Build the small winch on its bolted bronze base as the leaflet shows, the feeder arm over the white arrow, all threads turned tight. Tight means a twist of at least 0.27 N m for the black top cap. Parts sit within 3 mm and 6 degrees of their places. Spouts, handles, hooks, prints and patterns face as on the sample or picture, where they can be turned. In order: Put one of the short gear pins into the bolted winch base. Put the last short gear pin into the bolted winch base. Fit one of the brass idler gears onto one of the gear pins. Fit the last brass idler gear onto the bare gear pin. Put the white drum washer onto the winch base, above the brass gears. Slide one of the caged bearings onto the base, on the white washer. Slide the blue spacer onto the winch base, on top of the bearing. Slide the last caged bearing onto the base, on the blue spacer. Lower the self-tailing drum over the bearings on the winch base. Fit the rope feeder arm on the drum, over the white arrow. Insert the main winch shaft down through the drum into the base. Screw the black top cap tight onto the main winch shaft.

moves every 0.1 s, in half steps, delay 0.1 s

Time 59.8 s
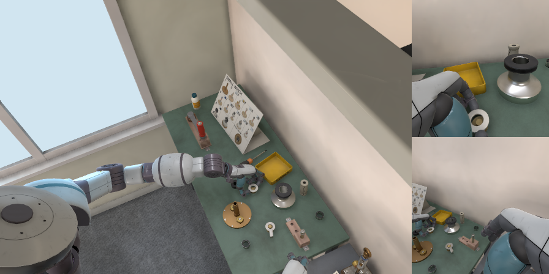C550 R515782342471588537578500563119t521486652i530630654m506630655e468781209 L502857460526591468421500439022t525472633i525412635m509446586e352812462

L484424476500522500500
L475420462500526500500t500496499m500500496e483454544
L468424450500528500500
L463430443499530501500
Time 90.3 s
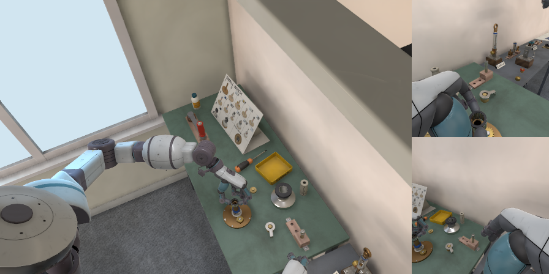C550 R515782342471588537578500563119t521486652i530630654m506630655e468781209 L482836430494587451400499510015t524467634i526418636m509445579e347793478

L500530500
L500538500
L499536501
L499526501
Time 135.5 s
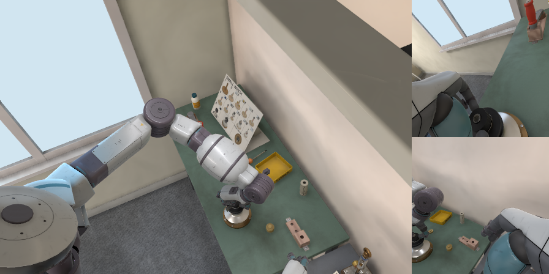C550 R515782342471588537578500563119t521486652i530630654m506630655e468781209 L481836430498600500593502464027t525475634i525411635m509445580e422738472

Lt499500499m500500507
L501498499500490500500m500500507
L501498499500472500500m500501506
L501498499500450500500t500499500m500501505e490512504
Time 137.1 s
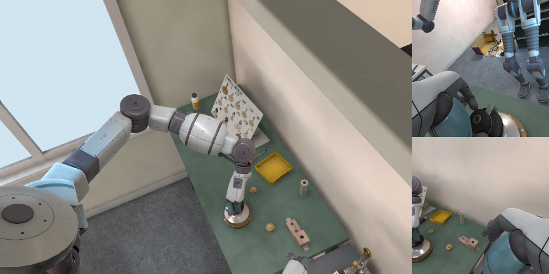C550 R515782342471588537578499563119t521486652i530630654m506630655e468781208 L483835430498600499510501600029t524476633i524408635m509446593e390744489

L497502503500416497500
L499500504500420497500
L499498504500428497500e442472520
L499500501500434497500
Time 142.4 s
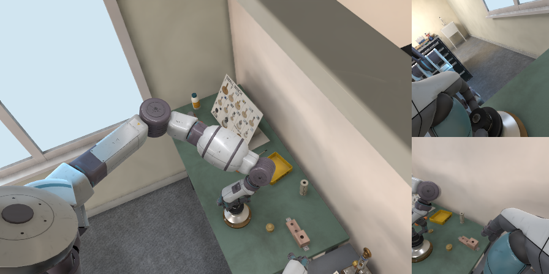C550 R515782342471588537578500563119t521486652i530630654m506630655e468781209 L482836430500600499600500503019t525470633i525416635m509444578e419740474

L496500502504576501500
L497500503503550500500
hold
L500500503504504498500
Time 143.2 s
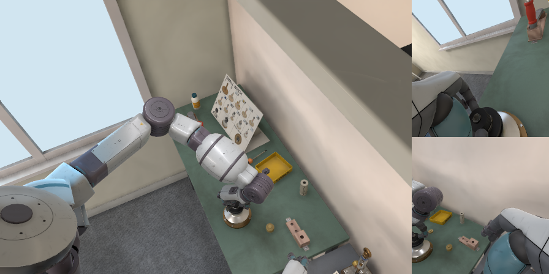C550 R515782342471588537578500563119t521486652i530630654m506630655e468781209 L481836430500600500594500465021t525471634i525415636m509444578e422737472

Lt500501500i500499500
hold
Lt500501499i500500499
Li500499500
Lt500505501i499495500m500500501
Lt499506501i499492500m500501506
Lt499506501i499494500m500500507
Lt500501499i500498500m500500507
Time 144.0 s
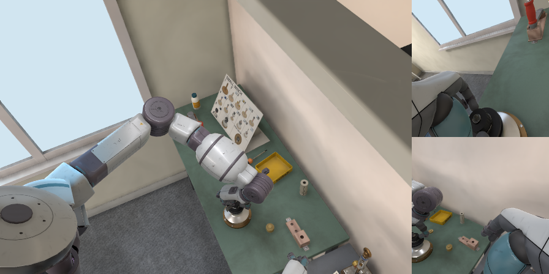C550 R515782342471588537578500563119t521486652i530630654m506630655e468781209 L481836430500600500594500465030t525477634i524408635m509445582e422737472

L503498500500488500500m500500507
L503498500500468500500t500498499m500501506
L501498499500442500500m500501505e490512507
L503500500500420500500
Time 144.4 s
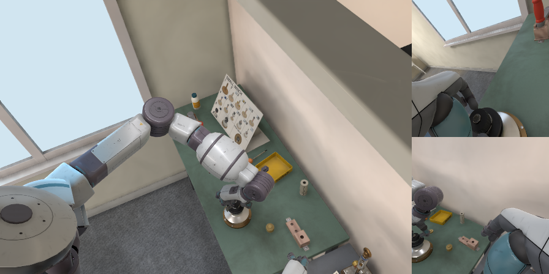C550 R515782342471588537578500563119t521486652i530630654m506630655e468781209 L481836430500600501598500480030t524477633i525407635m509445591e421738473

L504498501500408500500e468518522
L503500503499402499500
L504498501499402499500m500500501e444514535
L501500501497402500500
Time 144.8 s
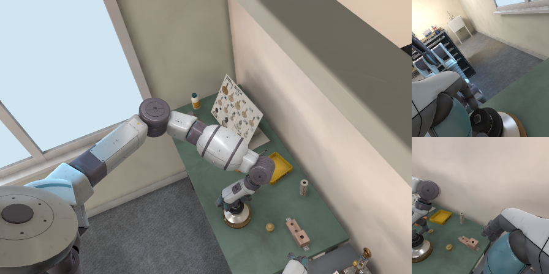C550 R515782342471588537578500563119t521486652i530630654m506630655e468781209 L482836430500600501588500547029t524476633i525407635m509446592e412742478

L503498503499402499500e426508543
L502500504499402499500
L502500504497402497500e410500544
L500500506497402497500
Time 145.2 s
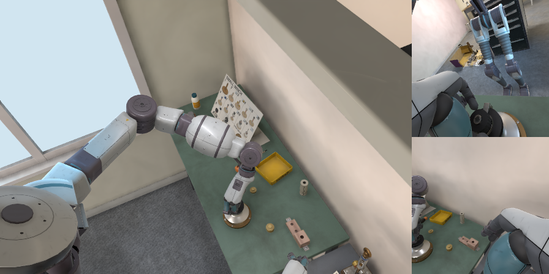C550 R515782342471588537578500563119t521486652i530630654m506630655e468781208 L483836430498600501535499594029t524476633i525407635m509446593e396743487

L500498506497402497500e406488537
L499500504498402496500
L500498503498412496500e421474527
L497500500497426497500
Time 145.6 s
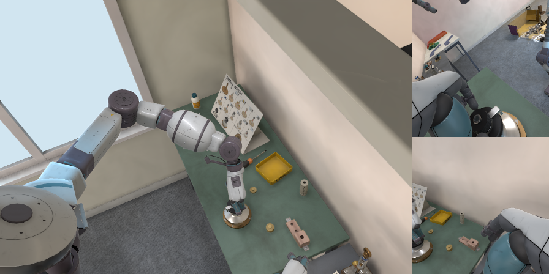C550 R515782342471588537578499563119t521486652i530630654m506630655e468781209 L483835431498600501464499593029t524476633i525408635m509446593e379739494

L499500501500436497500
L499500501500442497500
L499500501500448497500
L496500502500452497500e479490505
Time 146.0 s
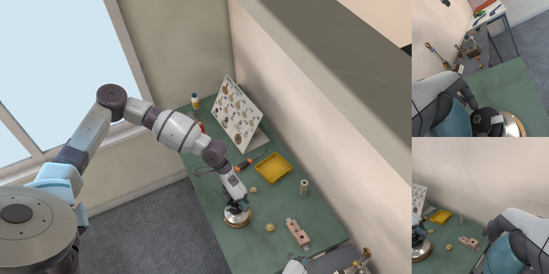C550 R515782342471588537578500563119t521486652i530630654m506630655e468781209 L483835432499600499426500567029t524476633i525408635m509446593e372734496

L496500499501452499500e470520505
L496502499500450500500e462552502
L499502501500446500500e462566499
L500500503501442499500
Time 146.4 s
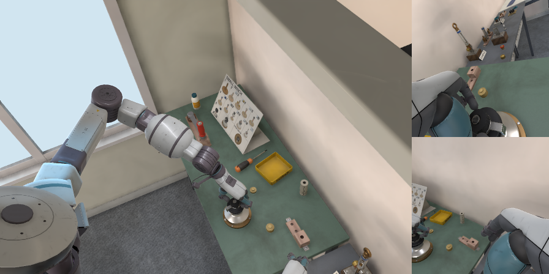C550 R515782342471588537578500563119t521486652i530630654m506630655e468781209 L482835431499600499407499536029t524476633i525408635m509446593e365742496

L497502503501442499500
L499500501501444499500
L497502500501446499500
L499502499501466499500
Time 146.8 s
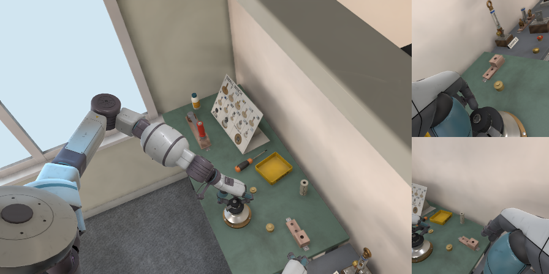C550 R515782342471588537578500563119t521486652i530630654m506630655e468781209 L482835432499600498400499495029t524476633i525408635m509446593e364750495

L500502500501488499500
L501500501503498500500
hold
hold
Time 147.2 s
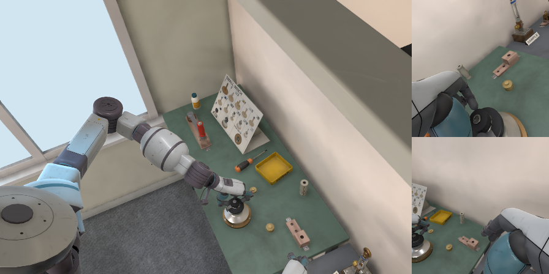C550 R515782342471588537578500563119t521486652i530630654m506630655e468781209 L482836432500600499401500484029t524476633i525408635m509446593e365751495

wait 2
Lt500497500i500503500
Lt500495500i500505500
Li501505500
Lt500496500i501505500
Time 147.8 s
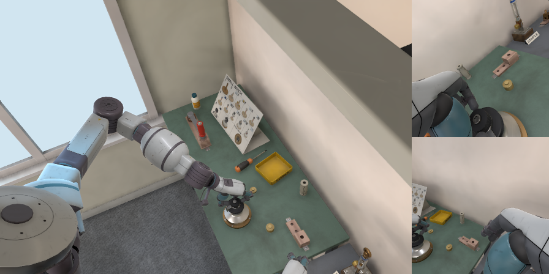C550 R515782342471588537578500563119t521486652i530630654m506630655e468781209 L482836432500600499401500485024t524473633i525411635m509446593e365751495

Lt500501500i501505500
Li500505500
Lt500499499i500502499
Lt501492498i501506498m500500497
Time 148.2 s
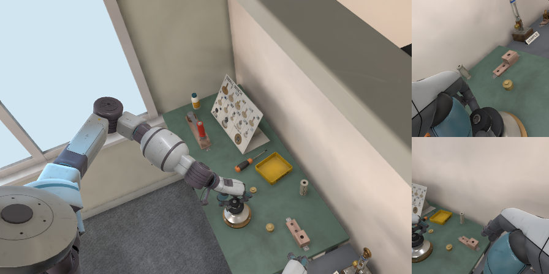C550 R515782342471588537578500563119t521486652i530630654m506630655e468781209 L482836432500600499401500485023t524474634i525416636m509446593e365751495

Lt501487496i502510495m500501496
Lt501486496i502512495
L500500500500510500500t501486496i502513495m500500496
L501500499500530500500t501486496m500500496
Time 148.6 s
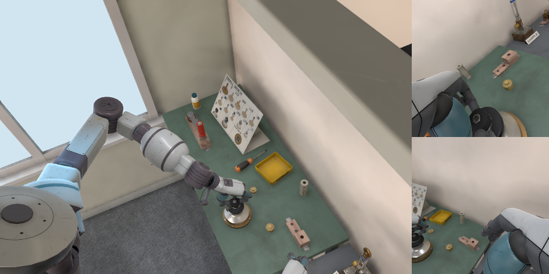C550 R515782342471588537578500563119t521486652i530630654m506630655e468781209 L482836432500600499401500485019t524470633i526416635m509446589e364751495

L501500499500548500500m500500496
L501500499499556501500i502514495m500500496e499464507
L503502497499558501500
L503500497497556500500m500500496e516460504
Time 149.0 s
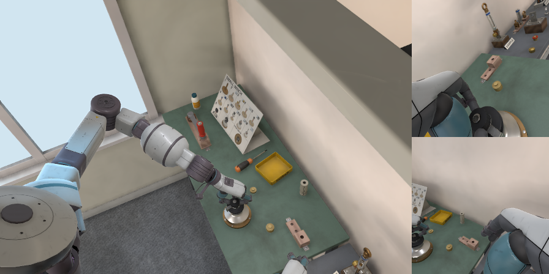C550 R515782342471588537578500563119t521486652i530630654m506630655e468781209 L482836432500600500402500520018t524470633i525416635m509446584e364745496

L503500497499554499500e524458501
L503500497500552500500m500499497
L503500497501552501500
L501502496500552503500e530498495
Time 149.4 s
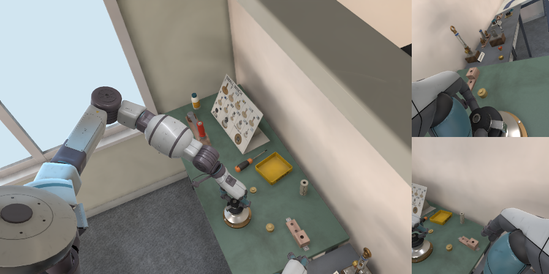C550 R515782342471588537578500563119t521486652i530630654m506630655e468781209 L483836432500600500417501556018t524470633i525416635m509445580e369738496

L501500496499554501500m500499498e531504494
L501500496499558501500
L500500494500562500500
L500500494501574501500e555524483
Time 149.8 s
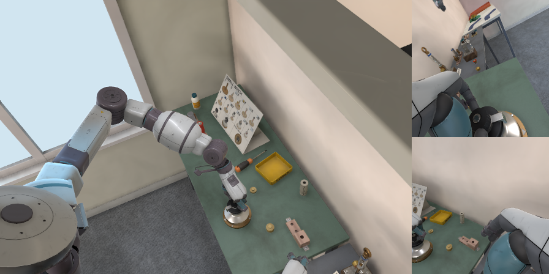C550 R515782342471588537578500563119t521486652i530630654m506630655e468781209 L483836432500600499447501585019t524470633i525416635m509444578e375742494

L500500494500588503500
L498500493500596503500e588516468
L498500493501598501500
L496500493501600501500e595504458
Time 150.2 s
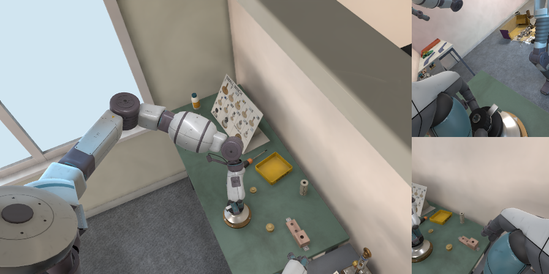C550 R515782342471588537578500563119t521486652i530630654m506630655e468781209 L483836431501600499509501600019t524470633i525416635m509444578e392745488

L494500494503600503500e594498457
L494500494503598503500e587494456
L493500496504598501500e577492457
L493500499504598501500e568486460
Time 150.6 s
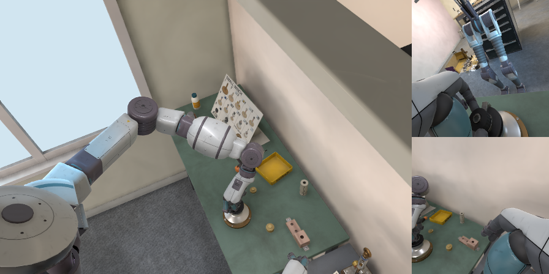C550 R515782342471588537578500563119t521486652i530630654m506630655e468781209 L483836430501600498573501568019t524470633i525416635m509444578e409744480

L493500499504598501500
L493500502504598501500e549480469
L493500502506596500500
L494500503506582500500
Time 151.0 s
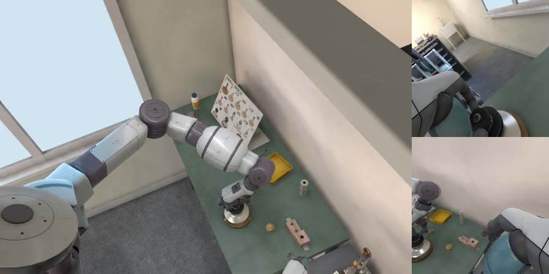C550 R515782342471588537578500563119t521486652i530630654m506630655e468781209 L482836430500600498600500503019t525470633i525416635m509444578e419741474

L497500503504562501500e514482491
L497500503503536500500
hold
hold
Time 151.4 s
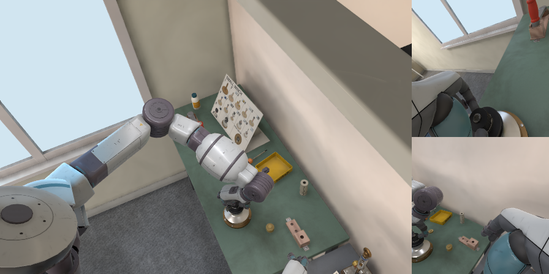C550 R515782342471588537578500563119t521486652i530630654m506630655e468781209 L481836430500600499594500465019t525470633i525416635m509444578e421738472

Lt500490497i502512496
Lt500496499i501505499
Lt500501500i500501500
Li500499500
Lt500501499
Li500499499
Lt500502499i500498499
Lt500506501i499493499m500501504
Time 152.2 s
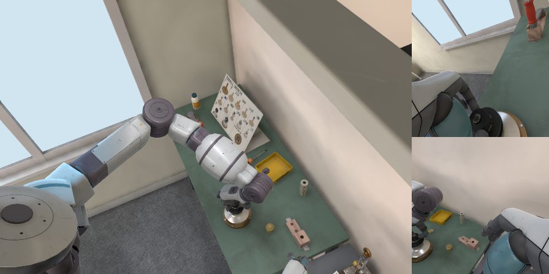C550 R515782342471588537578500563119t521486652i530630654m506630655e468781209 L481836430500600500594500465023t525472633i525413635m509444578e421738472

Lt499507501m500501507
Lt499504501m500500507
L500500500500498500500t500500499i500499500m500500508
L501498499500482500500t500498499m500500507
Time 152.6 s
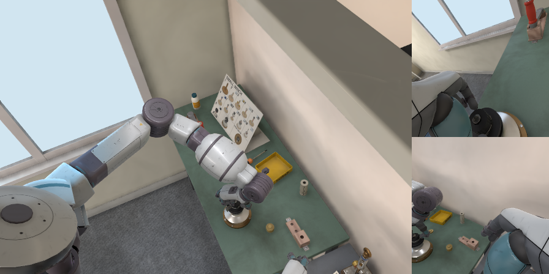C550 R515782342471588537578500563119t521486652i530630654m506630655e468781209 L481836430500600500594500465032t524478634i524407635m509445586e421739473

L501498499500462500500m500501506
L503498500500438500500e486512509
L503498500500420500500
L506498500499414499500m500500501e469516520
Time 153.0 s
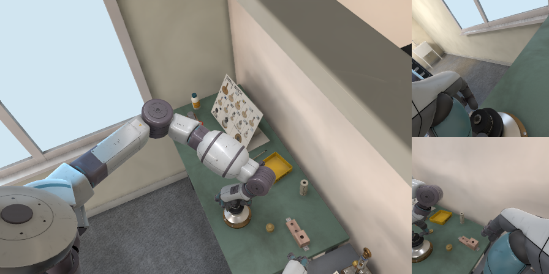C550 R515782342471588537578500563119t521486652i530630654m506630655e468781209 L482836430500600501600500507029t524477633i525407635m509446592e418741474

L503500500499412499500
L504498501499410499500e451514531
L504500501497410500500
L503500503497410500500e434510537
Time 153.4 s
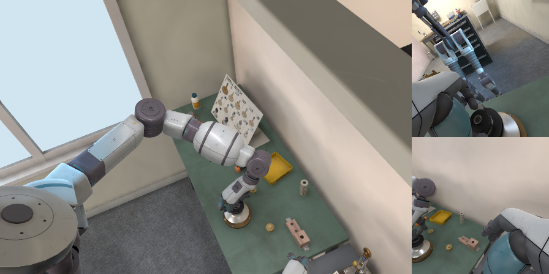C550 R515782342471588537578499563119t521486652i530630654m506630655e468781209 L482835430499600501574500567029t524477633i525407635m509446593e409745480

L503502503499412499500
L503498503500412497500e420500540
L502500504499410499500
L502498504497410497500e413492536
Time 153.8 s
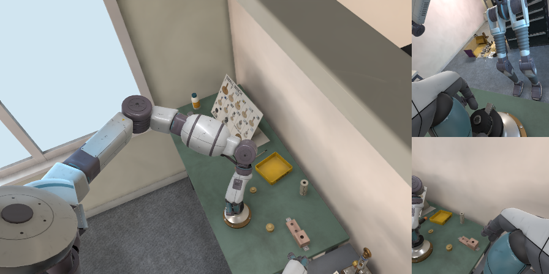C550 R515782342471588537578500563119t521486652i530630654m506630655e468781209 L483836430498600501517499599029t524477633i525407635m509446593e393745488

L500500506498412496500
L500498506498412496500e419480530
L499500501497414497500
L499500501500426497500
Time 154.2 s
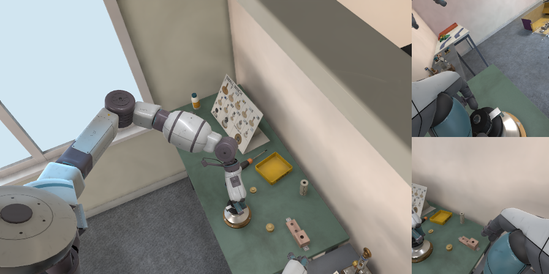C550 R515782342471588537578500563119t521486652i530630654m506630655e468781209 L483836431498600500454499589029t524477633i525407635m509446593e377741494

L499498501500440497500e466464512
L500498500500446497500
L499498501500448497500
L497500500500450497500e470504505
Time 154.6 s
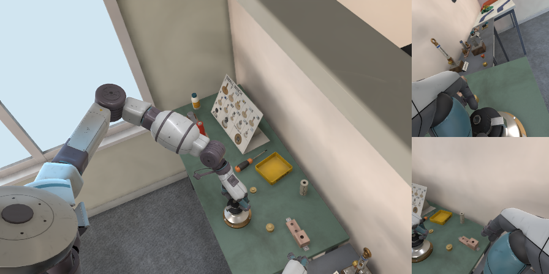C550 R515782342471588537578500563119t521486652i530630654m506630655e468781209 L483835431499600499421500562029t524477633i525407635m509446593e371735496

L497500500501452499500e466534504
L497502500501452499500e463554501
L499502501501446499500e465566497
L500498503501440499500
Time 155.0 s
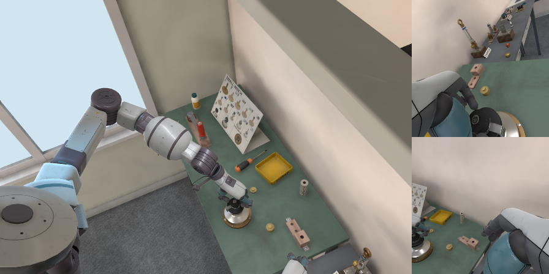C550 R515782342471588537578499563119t521486652i530630654m506630655e468781209 L482835431499600499404499529029t524477633i525407635m509446593e364745496

L497502503501436499500
L497502500501428499500
L497502500501422499500
L497502500503428500500
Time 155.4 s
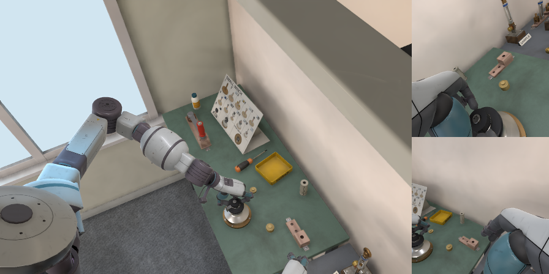C550 R515782342471588537578500563119t521486652i530630654m506630655e468781209 L482835432500600498403499477029t524477633i525407635m509446593e365754494

L497502500503444500500
L499502499503468500500
hold
hold
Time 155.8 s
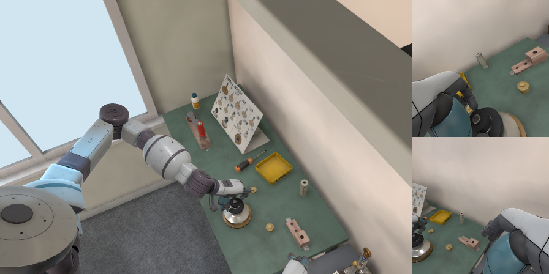C550 R515782342471588537578500563119t521486652i530630654m506630655e468781209 L482836432501600498413500452029t524477633i525407635m509446593e369759492

L500502500501500501500
L500500500
L500500500t500497500i500503500
L499500501t500495500i500505500
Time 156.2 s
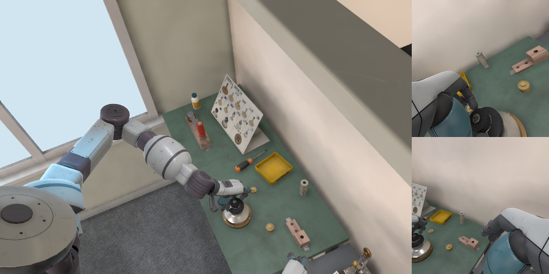C550 R515782342471588537578500563119t521486652i530630654m506630655e468781209 L482836432500600499413500451029t524476633i525408635m509446593e369759492

L499502501501500501500
Lt500496500i500504501
Lt500499500i500504500
L501500501t500502500i500505500
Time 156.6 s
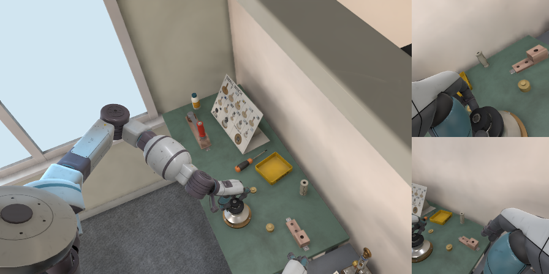C550 R515782342471588537578500563119t521486652i530630654m506630655e468781209 L481836432500600499413499451022t524472633i525413635m509446593e369759492

L501500501500508500500t500501500i500501500
L501500501500524500500t501492498i501507498m500500498
L501500501500544500500t502482495i503514494m500501496e472474512
L501500501499562499500t502476492i504521490
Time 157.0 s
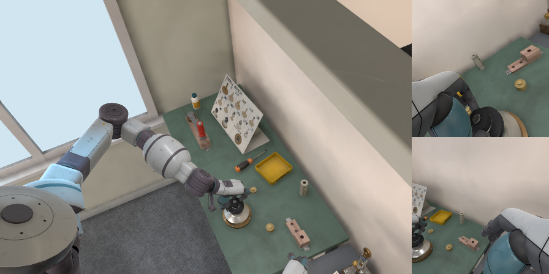C550 R515782342471588537578500563119t521486652i530630654m506630655e468781209 L482836432499600500405499467019t524471633i526416635m509446591e366756493

L503500500499572499500t502478492m500500496
L504500498497572500500t502477492i504522490m500500496e485458513
L504500498497568500500m500500496
L504500498497564500500m500500496
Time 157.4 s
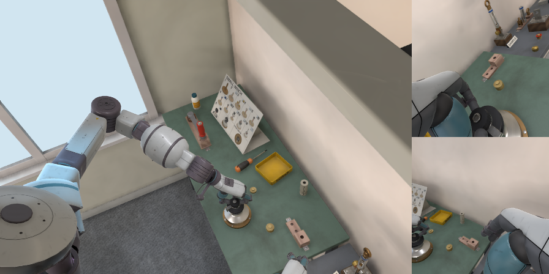C550 R515782342471588537578500563119t521486652i530630654m506630655e468781209 L482836432500600500402500519017t524469633i526416635m509446586e363748496

L503500497499560501500m500500496e520464502
L503500497499556501500e527464501
L503500497499552501500t503478491m500500497
L503500497500552500500
